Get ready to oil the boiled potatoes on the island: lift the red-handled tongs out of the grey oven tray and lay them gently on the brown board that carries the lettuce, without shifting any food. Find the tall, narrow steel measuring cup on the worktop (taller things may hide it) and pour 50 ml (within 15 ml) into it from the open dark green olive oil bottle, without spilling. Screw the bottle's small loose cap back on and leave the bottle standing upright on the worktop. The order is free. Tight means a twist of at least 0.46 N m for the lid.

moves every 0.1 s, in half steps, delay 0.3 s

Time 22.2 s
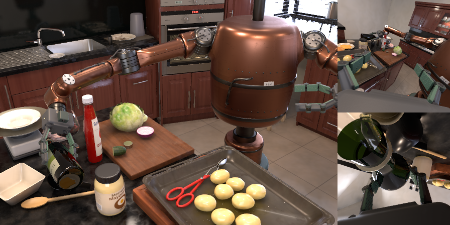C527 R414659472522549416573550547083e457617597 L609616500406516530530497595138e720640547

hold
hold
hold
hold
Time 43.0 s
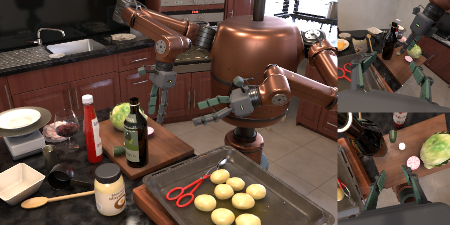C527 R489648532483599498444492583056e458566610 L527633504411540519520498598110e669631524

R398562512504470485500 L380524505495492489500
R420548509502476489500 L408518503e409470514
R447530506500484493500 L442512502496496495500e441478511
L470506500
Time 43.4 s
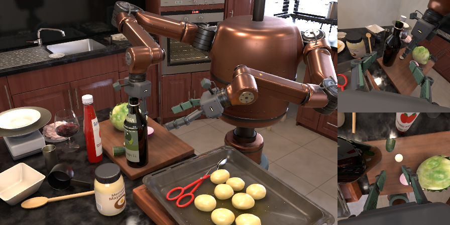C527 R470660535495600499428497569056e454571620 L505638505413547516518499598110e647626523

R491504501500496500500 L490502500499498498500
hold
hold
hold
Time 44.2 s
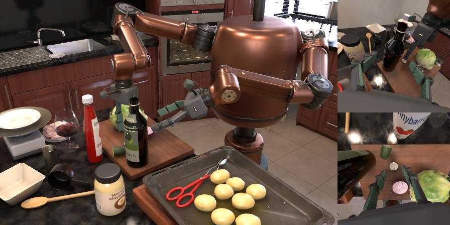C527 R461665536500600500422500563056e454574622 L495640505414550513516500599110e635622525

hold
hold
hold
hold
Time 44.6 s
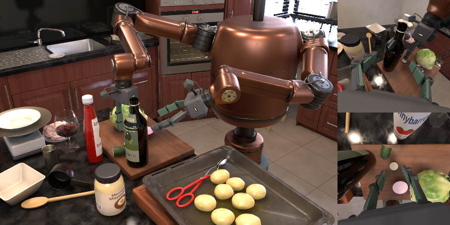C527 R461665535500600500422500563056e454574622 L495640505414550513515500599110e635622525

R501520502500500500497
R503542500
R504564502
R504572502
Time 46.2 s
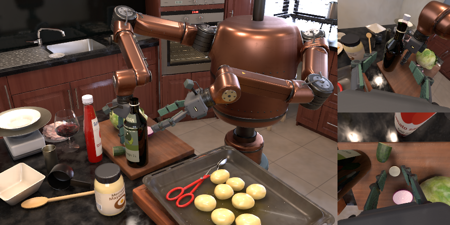C527 R462680535500600500422500563053e453576617 L495639505414550513515500599110e635622525

R501514502
R500498500
R501498502
hold
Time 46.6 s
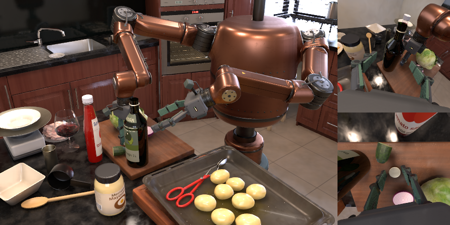C527 R462682535500600500422500563053e453577616 L495639505414550513515500599110e635622525

hold
hold
hold
hold
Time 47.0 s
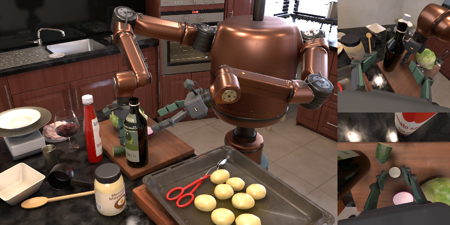C527 R462682535500600500422500563053e453577616 L495640505414550513515500599110e635622525

R499496498
R499494498500500500467
hold
hold
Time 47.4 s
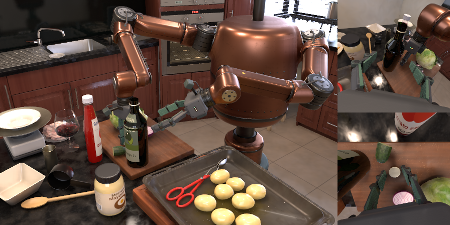C527 R462682535500600500422500563053e453577616 L495639505414550513515500599110e635622525

hold
hold
hold
hold
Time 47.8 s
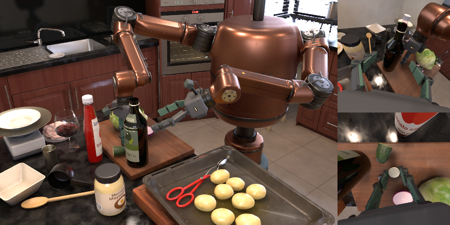C527 R462681535500600500422500563036e453577616 L495639505414550513515500599110e635622525

hold
R502494499
R502474499
R502448499
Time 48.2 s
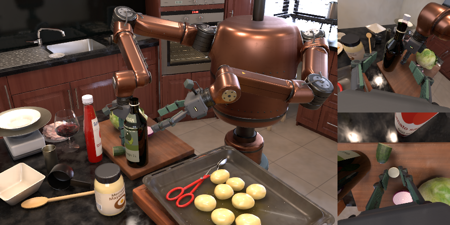C527 R462681535500600500422500563035e453577616 L495639505414550513515500599110e635622525

R503414500
R506388501 L498502501500500500496
R510368500 L485514503
R513360501 L468532503
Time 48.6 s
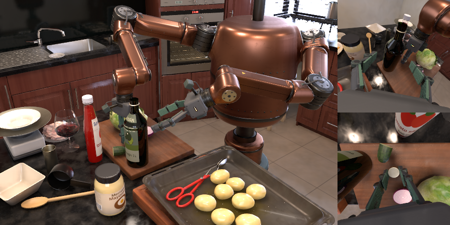C527 R461677535500600500422500563035e453576617 L495640505414550513515500599110e635622525

R517356500 L452546505
R517356500 L443556507
R517354500e510468507 L438558510
R517354500 L438558510
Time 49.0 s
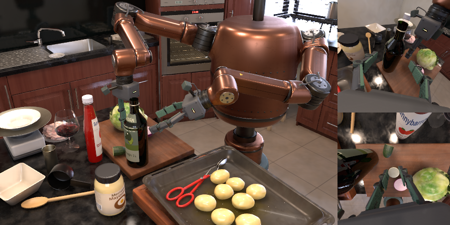C527 R463658535500600499422501563035e454573622 L492642505414550514516500599106e633622526

R518352501 L438558510
R519354496 L440558509
R521358485 L447552509
R524368465 L456542507500498500460
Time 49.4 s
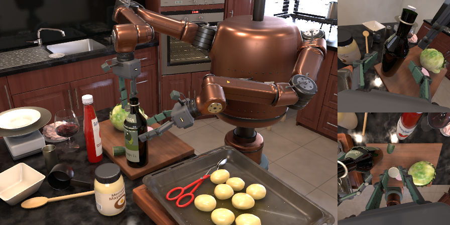C527 R465636535500600499422501563035e455568624 L483651507415550514516500599106e623625531

R528396433 L472526506500498500460
R530426402e537462394 L487514502500498500460
R530460384 L496504501498498501460
R529480383 L500500497500500500466
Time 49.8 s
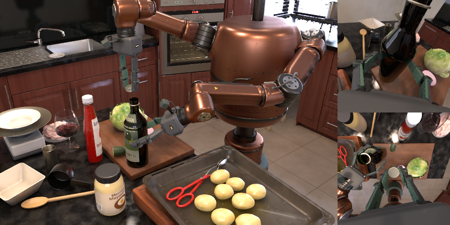C527 R468615532501600500422501563035e457564621 L474659508414550514516500599104e613626537

R523492402 L502500499500500500500
R516498427
R509500454
hold
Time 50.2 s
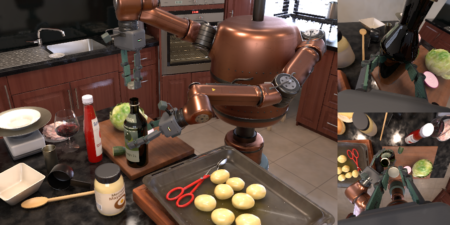C527 R472607515501600501422500563035e463559604 L473660508414550514515500599083e611626539

hold
R502500499498500501500
hold
hold
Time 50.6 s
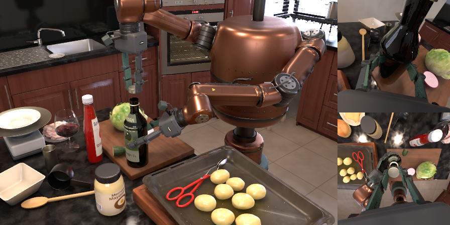C527 R474607508500600500422500563035e466559596 L473660508414550514515500599083e611626539

R500516500
R498530501
R498540501
R498538501
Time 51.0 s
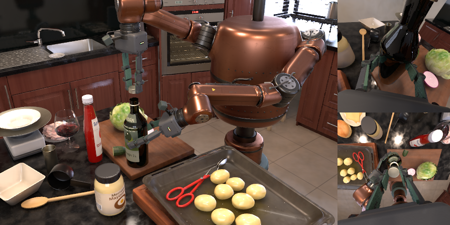C527 R474608508500600500422500563035e466559596 L473660508414550514515500599083e611626539

hold
hold
R500504500
hold
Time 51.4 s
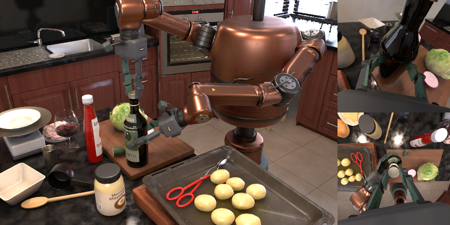C527 R474613508500600500422500563035e465560596 L473660508414550514515500599083e611626539

hold
hold
hold
R503504500
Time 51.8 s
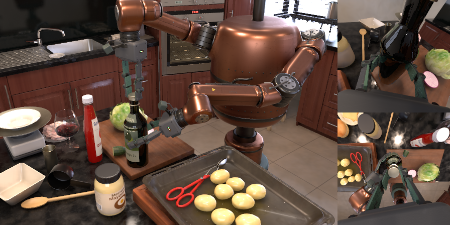C527 R473614508500600500422500563035e465561596 L473660508414550514515500599083e611626539

R503508500
R503514500
R500516500
R500516500
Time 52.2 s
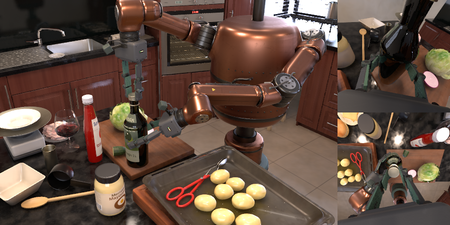C527 R473614508500600500422500563035e465561596 L473660508414550514515500599083e611626539

R500516500e500498503
R502514499
R500498500
hold
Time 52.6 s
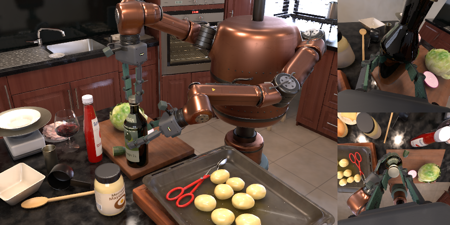C527 R473617508500600500422500563035e464562597 L473660508414550514515500599083e611626539

hold
hold
hold
hold
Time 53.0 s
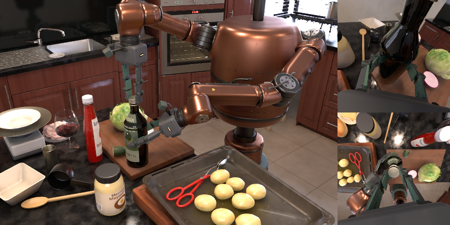C527 R473617508500600500422500563035e465561597 L473660508414550514515500599083e611626539

hold
R503500500500528500500
R503502500500564500500
R503502500500598500500
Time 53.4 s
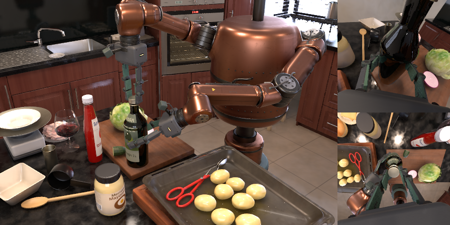C527 R473617508500600500422500563035e465561597 L473660508414550514515500599083e611626539

R500502500500618500500
R500502500500624500500
R502502499500628500500
R502502499500628500500
